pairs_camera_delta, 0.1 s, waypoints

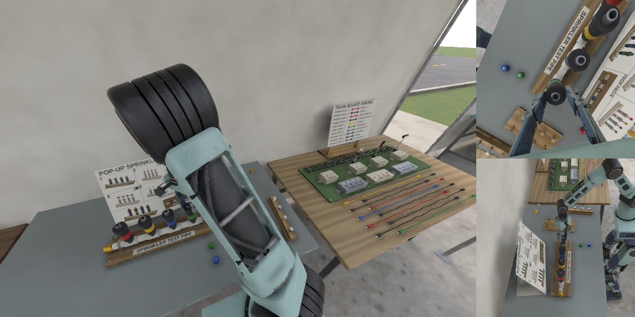R -216 202 688, 0 78 62, -92 -24 30, 47. Base. Camera 754, 0 -78 -62

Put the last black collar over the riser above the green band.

position x=-1 y=+1 z=+1 rotation rx=+0.0 ry=+21.1 rz=+17.5 grip=-11 | base forward=+0 left=+0 turn_left=+0.0
